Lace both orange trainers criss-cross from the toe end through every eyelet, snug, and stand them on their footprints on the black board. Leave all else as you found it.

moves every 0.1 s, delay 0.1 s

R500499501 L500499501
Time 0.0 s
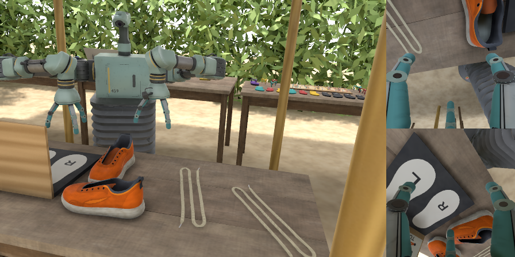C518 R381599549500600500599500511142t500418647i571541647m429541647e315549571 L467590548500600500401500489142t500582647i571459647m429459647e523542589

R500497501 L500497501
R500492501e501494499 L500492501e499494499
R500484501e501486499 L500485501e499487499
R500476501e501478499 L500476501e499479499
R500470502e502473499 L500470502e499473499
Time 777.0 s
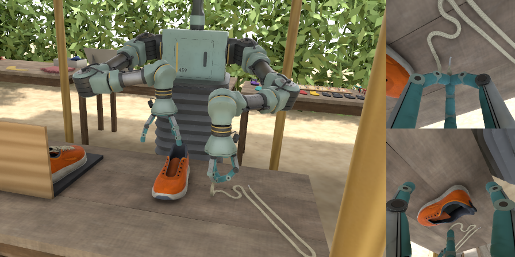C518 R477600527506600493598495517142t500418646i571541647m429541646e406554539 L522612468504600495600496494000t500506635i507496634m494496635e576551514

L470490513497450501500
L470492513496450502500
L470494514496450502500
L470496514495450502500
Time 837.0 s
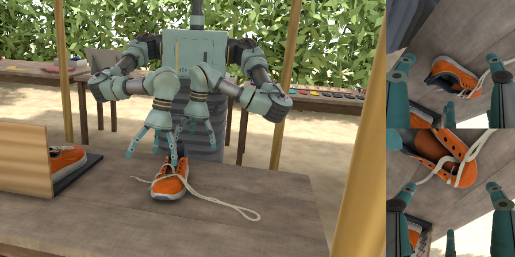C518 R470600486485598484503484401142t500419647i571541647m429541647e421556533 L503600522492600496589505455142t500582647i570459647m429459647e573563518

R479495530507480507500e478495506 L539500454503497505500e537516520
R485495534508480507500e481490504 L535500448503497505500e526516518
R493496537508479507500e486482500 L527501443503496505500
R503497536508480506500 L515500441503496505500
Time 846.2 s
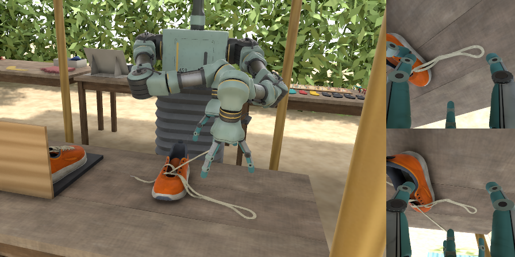C518 R523595507495598480582493443142t500418646i571541647m430540647e458550527 L526595464499598519596506474142t500582647i569460648m429459647e566548511

R522518497499498498500e522525512 L524518503i516494491
R516530497499498498500e517536516 L518530503500499499500i516493492
R513535497m488509493 L515536503500499499500
R509541497502499499500 L510542503498500499500i517492491
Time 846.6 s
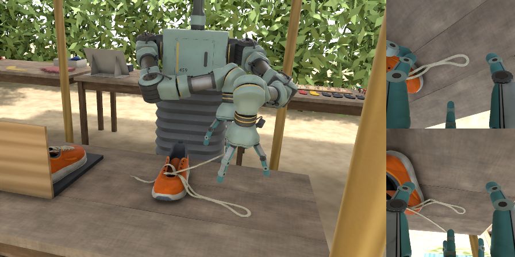C518 R533600507497598480583491444142t500418646i571541647m430541647e466555530 L536599464500598519597505476142t500582647i570460647m429459647e573549513

R505546498504499499500 L506547504496500500500
R502550498505499499500 L502551505494501500500
R501550498506500499500 L500551505493501500500e498538516
R500544497508500500500 L499545505491501500500i517492490e501536517
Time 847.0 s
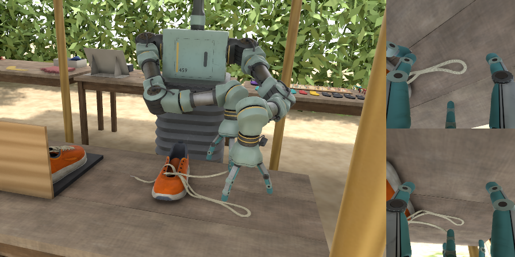C518 R536615507499599484583492445142t500418646i571541647m429541647e469567536 L540614463501599516597503476142t500582647i570460647m429459647e574559516

R499536498510500500500m487510492 L498536504489500501500e504533517
R498522504508499500500 L498522498i518491490
R499510511 L498510491495500501500
R499500517 L497501485
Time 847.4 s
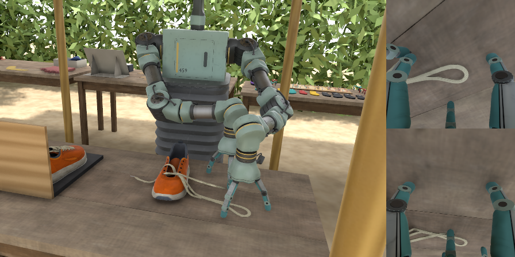C518 R536628507499600494583497444142t500418646i571541647m428541647e472573540 L540628463500600505597501476142t500582647i571460647m429459647e575570521

R499495519m492508494 L496495483
R500489516m497505497 L497489487i505496496
R500483511m506496504 L499482492i492503505
R500471505m510492506 L500470498i486506508
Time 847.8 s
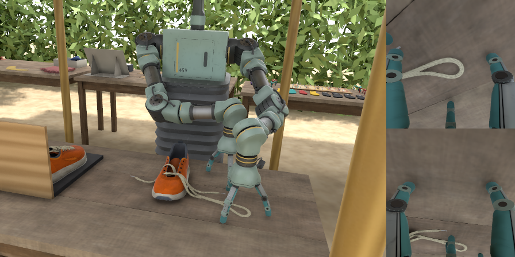C518 R536628513500600495583498444142t500418646i571541647m418550640e471574540 L539628457500600504597501476142t500583647i586452638m429459647e570567519

R499462503m510492506e499481488 L500461500i487506507
R499467501 L500467501i492504504
L499481502
L499493502
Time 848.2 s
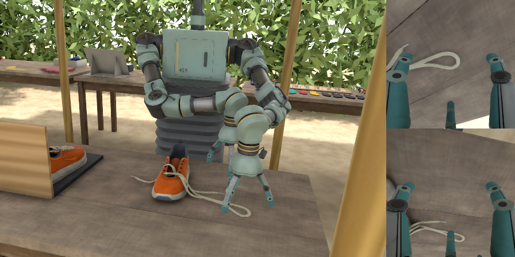C518 R536618514500600495583497445142t500418646i571541647m428542646e470569537 L539618456499600503597501476142t500582647i573458646m429459647e572563517

hold
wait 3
L499498503
L498498503
hold
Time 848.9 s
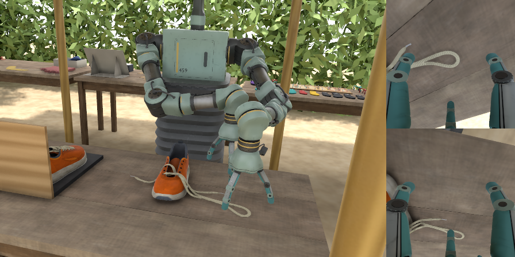C518 R536617514500600495583498445142t500418646i571541647m429542646e470568537 L539616456500600504597501476142t500582647i572459647m429459647e572562517

hold
hold
R492481499t500509500i493496499m508495500 L493481506
R484464497500499500500t500512500i490494499m511493500 L489466510
R471450495500491500500t500511500i491495499m509494499 L489465511
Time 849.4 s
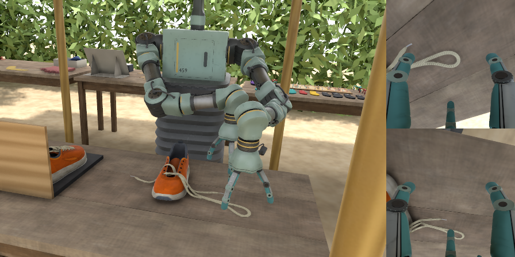C518 R536616514500600495583498445142t500420647i569540647m431540647e470568536 L539616457500600504597501476142t500582647i572459647m429459647e572562517

R461448496501483500500t500508500i490494500m509495500e464468479 L492479509500501500500
R454451496501476501500t500506500i489494500m510494500e458470482 L495493508
R451455496501475501500t500505500i489494500m511494500e456473486 L496498508
R449462495501475502500t500506500i490494500m510494500e455477490 L496498509500502500500
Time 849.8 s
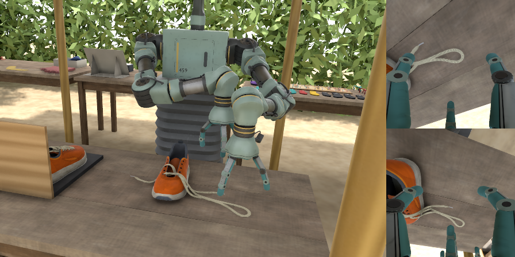C518 R525600512500600496591498458113t500434647i555532647m444532647e458557529 L536607459500600503597501475142t500582647i572459647m429459647e574559516

R448469496501476501500t500507500i489494500m510494500 L496498510499502501500
R447478496501476501500t500508500i489494500m510494500e451484497 L495498511499502501500
R446486496501477501500t500509500i490494496m510494497 L494498513499502501500
R447495495501479501500t500509500i490494491m510494492 L493497514500502501500
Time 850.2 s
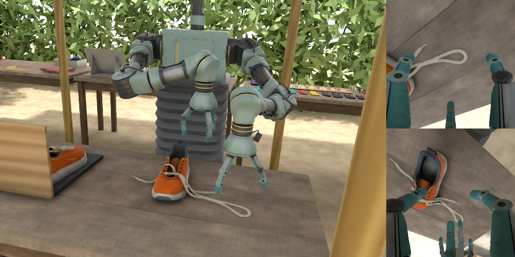C518 R508589510500600496599499486088t500442647i542524647m457525647e442550527 L535608462499600503596502473142t500582647i572459647m429459647e576561517

R449502495501480501500t500509500i489493487m511494488e455502509 L492497514500503501500
R452510496501481501500t500509498i490494490m511494489 L492497514499503501500
R456515496501481501500t500512493i490494495m510494494 L492498515499503501500
R460520497501482501500t500512490i491495499m509495498 L492498517499503501500
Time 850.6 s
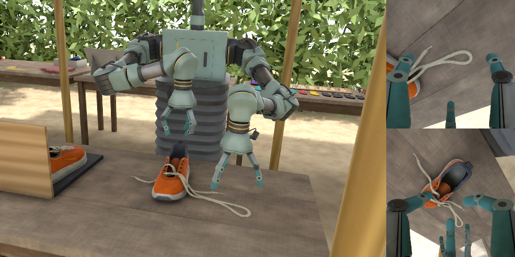C518 R490588509500600497599500510059t500454646i528516634m471517635e426549529 L532607466498600502595503470142t500582647i572459647m429459647e578562518

R464521497501483501500t500512488i489494499m510494499e473521516 L492498518500503501500
R468523498501484501500t500511492i490495499m510494499 L491497518499504501500
R471523498501485501500t500508496i495497499m505497499 L491497518499504501500
R474524499500485500500t500506499i497498500m504498500 L490497519499504502500
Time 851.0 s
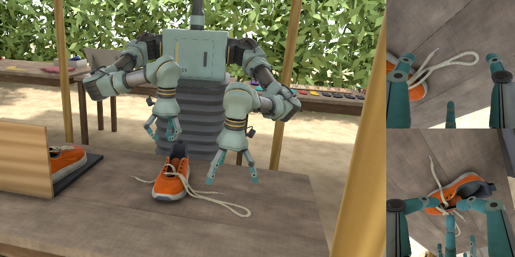C518 R477596508500600499595500530030t500470633i516510633m483510633e416556535 L530607472497600502594504467142t500582647i572459647m429459647e581563520

R475523499500486500500t500505500 L490497520499504502500
R478522499500487500500t500504500m502499500 L490497521499504502500
R480521499500488501500t500507500e490518515 L490498522499504501500
R482520499500489500500e492516513 L489498522499504501500
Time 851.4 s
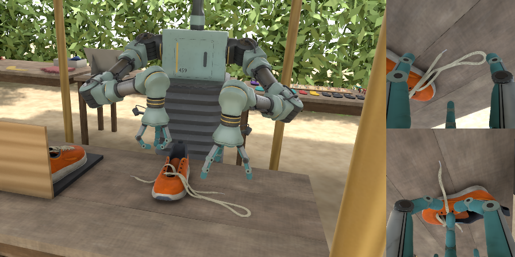C518 R469604507500600499589500546020t500477632i513508633m486508633e411564542 L526606478495600500592505462142t500582647i572459647m429459647e583564521

R484519499500490500500t500505500e494516513 L489498522499504501500
R486518499500491500500t500501500i498499499m502499499 L488497523499504502500
R487517499500492500500t500502498i496497497m504497497 L488497524499505502500
R488515500500492500500t500501500i499499500m501499500 L488497525499505502500
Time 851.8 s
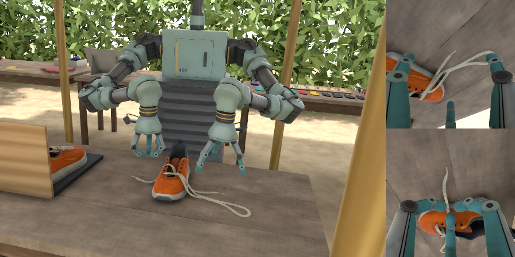C518 R463611507500600500582500557015t500483632i513508632m487507632e408570546 L523606485493600499591505458142t500582647i572459647m429459647e585565522

R489514500500493500500t500503499i498499499m502499499 L488498525499505502500
R491512500500493500500t500501501i502502501m498502501 L487498525499505502500e498507503
R492510500500494500500i502501501 L487497526498505502500e497508503
R494509501500495500500t500500501m498501501 L486497527498506502500
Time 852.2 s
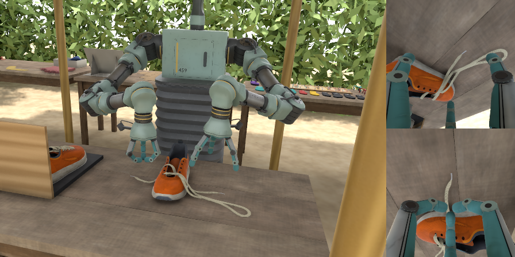C518 R459617506500600500577500564011t500485632i511506631m489506631e407575550 L519606493491600498588507453142t500582647i572459647m429459647e586566523

R494508500500496500500 L486497527498506502500
R496507501500497500500 L486497528499506501500
R496505500500497500500 L486498528499505501500
R497503501 L486497529498505502500
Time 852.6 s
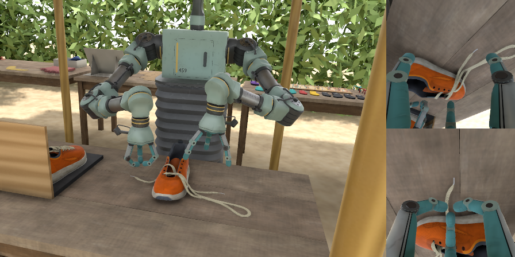C518 R457620506500600501573499568013t500485633i513507632m487507632e407578552 L514605502489599496584508447142t500582647i572459647m429459647e585568524

R498502501500498501500 L485497529498506502500
R499501501 L485497530498506502500e491507501
R499500501 L486497528498506502500
L490498521
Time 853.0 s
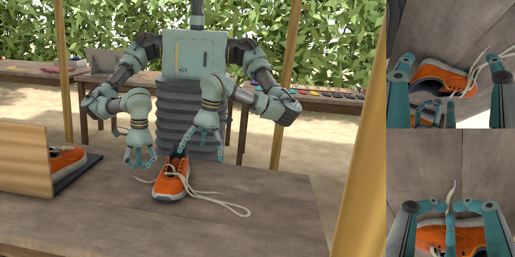C518 R456621506500600501572500570013t500485633i513507632m487507632e407579553 L510605512486599495580508441142t500582647i572459647m429459647e583569523

hold
hold
hold
hold
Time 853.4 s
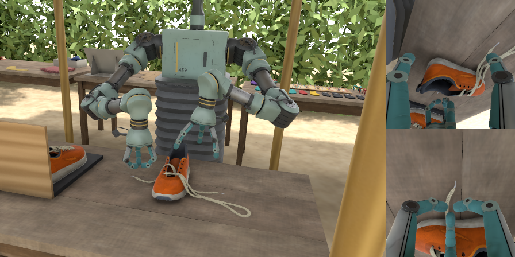C518 R456622506499600501572500570013t500485633i513507632m487507632e408579553 L507605517485599494578508438142t500582647i572459647m429459647e582570523

hold
hold
L501499500
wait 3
R500517501e510518510 L500499501
R500533502499501500500
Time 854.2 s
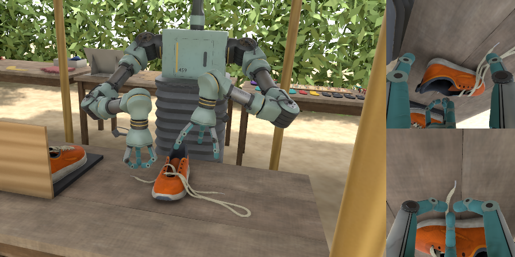C518 R456622506499600501572500570013t500485633i513507632m487507632e408579553 L507605517485599494578509438142t500582647i572459647m429459647e582570524

R501536503
R500524502
R500512501
R500508501500500500500
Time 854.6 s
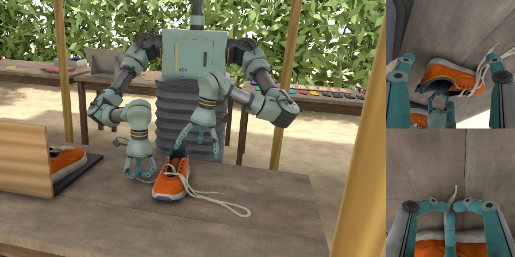C518 R456632506500600500572500569013t500485633i513507632m487507632e412587558 L507605517485599494578508438142t500582647i572459647m429459647e582570524

hold
hold
R500499501
hold
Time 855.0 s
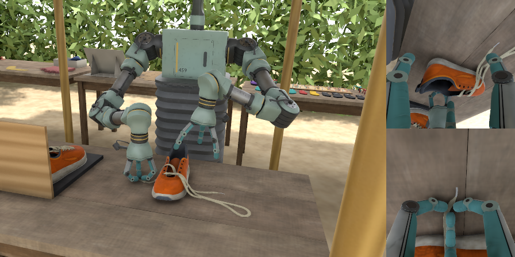C518 R456634506500600501572500569013t500485633i513507632m487507632e413588559 L507605517485599494578508438142t500582647i572459647m429459647e582570524

hold
Rt500504500i497498500m503498500
Rt500505500i496498500m504498500
Rt500505500i496498500m504498500
Rt500505500i496498500m504498500
Rt500505500i496498500m504498500
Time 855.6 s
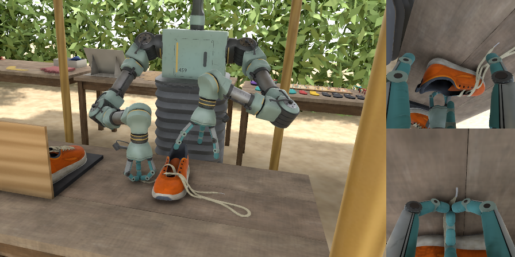C518 R456634506500600500572500569006t500490633i510505632m491505632e413588559 L507605517485599494578509438142t500582647i572459647m429459647e582570524

Rt500505500i496498500m504498500
R500499501t500505500i495497500m504497500
R500500501t500506499m505497499
Rt500501499i494496499m501499499
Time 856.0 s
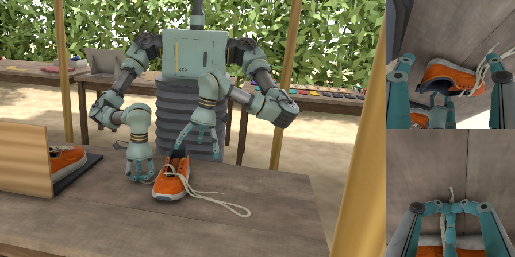C518 R456634506500600500572500569000t500494634i507504634m493504634e413588559 L507605517485599494578508438142t500582647i572459647m429459647e582570524

Rt500504497i495497496m505497496
R501500501t500507495i493495493m508495494
Ri492495493m508495494
hold
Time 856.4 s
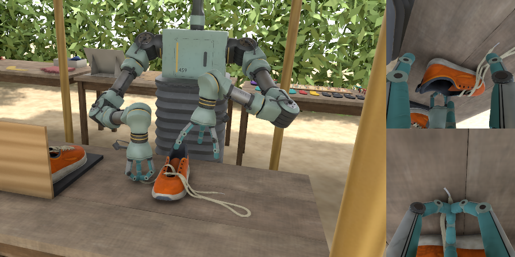C518 R456634506500600500572500569000t500494634i506504635m493504634e413588559 L507605517485599494578508438142t500582647i572459647m429459647e582570524

hold
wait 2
R500486500500506500500
R500472496500512500500
R500455486499517500500
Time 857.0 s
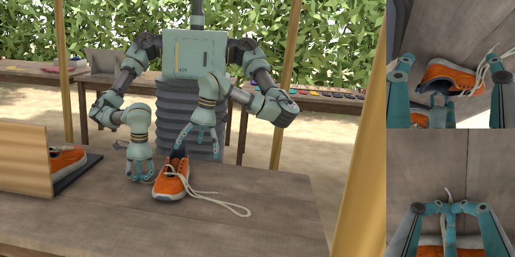C518 R456633506500600501573500568000t500494634i506505635m493505634e412588559 L507605517485599494578508438142t500582647i572459647m429459647e582570524

R500447477500518500500
R501441469500518500500e500453462
R501439465500518500500e505450462
R502437463500518500500e508447464
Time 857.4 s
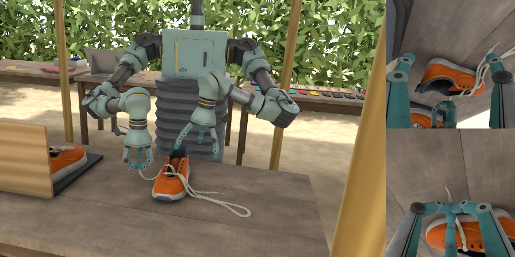C518 R456617499499600500585500552000t500494634i506505635m494505634e409575549 L507605517485599494578508438142t500582647i572459647m429459647e582570524

R500436464500518499500e509445467
R494436468500518499500e505445473
R486437474500518500500e500446480
R475438482499518500500
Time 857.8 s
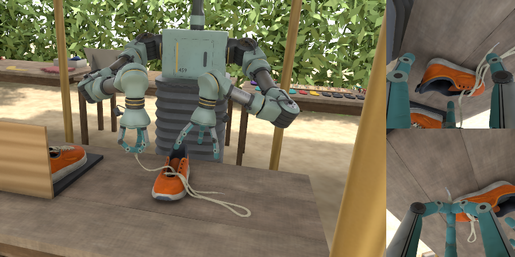C518 R456597487500600500594500533000t500494634i506505635m494505634e411556538 L507605516485599494578508438142t500582647i572459647m429459647e582570524

R467438489499518500500
R461439494499518500500
R459438496500518500500e478443505
R459438496500518500500
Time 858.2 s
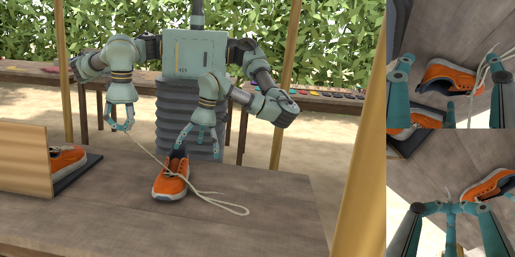C518 R446576482500600500599500513000t500494634i505505635m494505634e405538536 L507605517485599494578509438142t500582647i572459647m429459647e582570524

R459438495500518500500
R460439495500518500500
R459439495500518500500e495446510
R459438496500518500500
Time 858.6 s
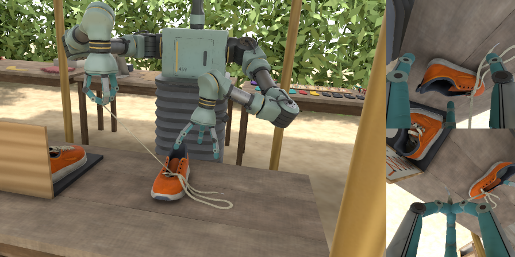C518 R432556480500600500600500492000t500494634i505505635m494505634e399519539 L507605517485599495578508438142t500582647i572459647m429459647e582570524

R459438496500518500500
R460438496500518500500
R462441496499517501500
R474458498499512501500
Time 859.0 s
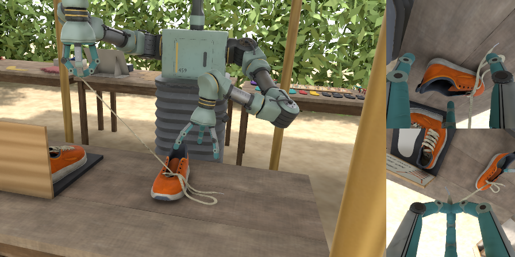C518 R418536478501600500596499470000t500494634i505505635m494505634e399501542 L507605517485599494578508438142t500582647i572459647m429459647e582570524

R487477500
hold
hold
hold
